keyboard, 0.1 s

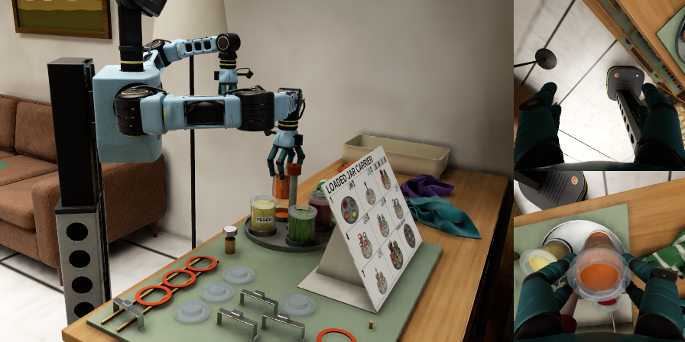R 101 442 1367, -1 100 -1, 66 1 75, 57, tips 20 -36 130, 19 37 131, -19 38 131, -19 -38 131. L -97 302 1689, 0 100 0, 19 0 -98, 112, tips 19 66 131, 19 -66 131, -19 -66 131, -19 66 131. Base. Camera 611, 1 31 95, 100 -3 0

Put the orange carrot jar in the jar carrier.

R> f7 x15
